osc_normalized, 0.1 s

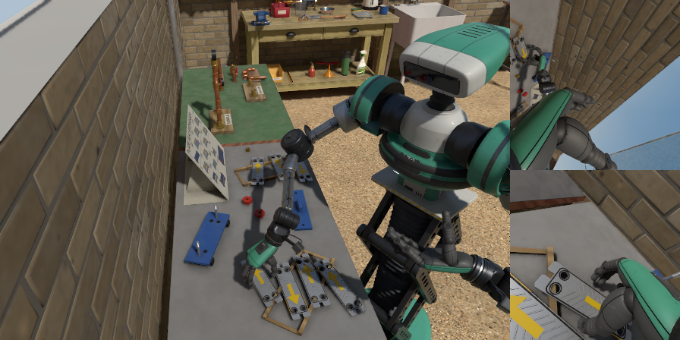R 541 -151 33, -2 6 -100, 98 -20 -3, 66, tips 15 6 125, 24 87 125, 6 87 125, -10 40 66, -21 39 60. L 394 210 448, 8 -64 77, -62 57 54, 96, tips 15 12 123, 21 -106 124, 4 -106 125, -13 -107 122, -28 -104 102. Base. Camera 1022 481 1028, -48 -66 -58, -80 60 -2

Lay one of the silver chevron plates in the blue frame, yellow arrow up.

[-0.002, -0.020, 0.005, 0.000, 0.000, 0.000, -0.37, 0.000, 0.000, 0.000, 0.000, 0.000, 0.000, 0.000, 0.000, 0.000, 0.000, 0.000, 0.000, 0.000, 0.000, 0.000, 0.000, 0.000, 0.000, 0.000, 0.000, 0.000, -1.00, 0.000, 0.000, 0.000, 0.000, 0.000, 0.000, 0.000, 0.000, 0.000, 0.000, 0.000, 0.000, 0.000, 0.000, 0.000, 0.000, 0.000, 0.000]
